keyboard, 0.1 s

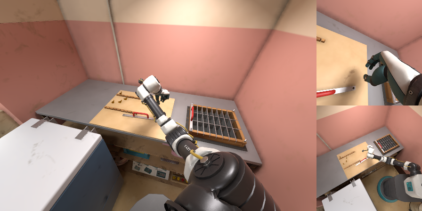R 26 483 629, 1 100 2, 60 -3 80, 23, tips 15 28 124, 24 66 126, 7 65 125, -10 40 66, -22 39 60. Base. Head -45 38. Camera 630, 1 64 77, 100 -2 0

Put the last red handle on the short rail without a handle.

> a21 s4 q4 x1
